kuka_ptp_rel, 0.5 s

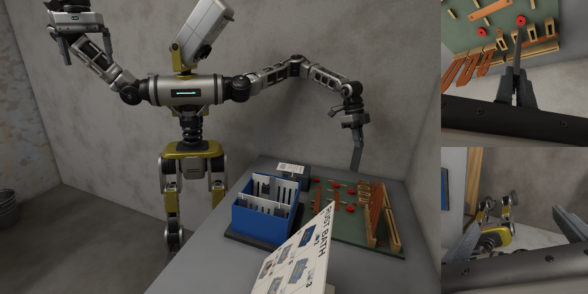R joints -10 138 49 92 -37 111 -141, 313 -255 564, 0 0 -100, 0 -100 0, 110. L joints 57 120 -75 96 -78 55 6, 247 659 238, 29 18 -94, -48 87 2, 7. Torso joints 473. Base. Camera 1070 90 601, -92 4 -39, 5 100 -2

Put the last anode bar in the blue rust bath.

L: PTP_REL {A1 4.28, A2 -1.99, A3 9.05, A4 7.75, A5 5.50, A6 12.80, A7 -25.17}
L: GRIP(0.4)
